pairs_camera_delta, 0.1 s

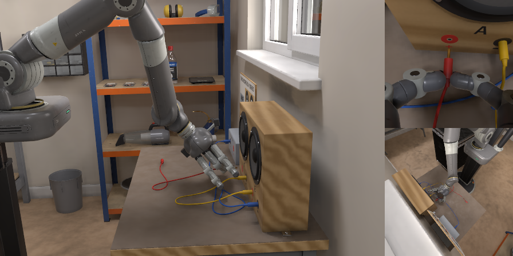R 113 136 1315, 70 68 22, 4 26 -96, 4, tips 0 -16 158, 30 122 160, 0 12 161, -30 125 156. Camera 537, -3 -96 -26

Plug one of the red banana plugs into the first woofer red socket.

position x=+6 y=+1 z=+0 rotation rx=+0.0 ry=+0.2 rz=+0.0 grip=-4 thumb thumb_x=+0 thumb_y=+13 thumb_z=-9 index index_x=+0 index_y=+0 index_z=+0 middle middle_x=+0 middle_y=-24 middle_z=-16 ring ring_x=+0 ring_y=+0 ring_z=+0
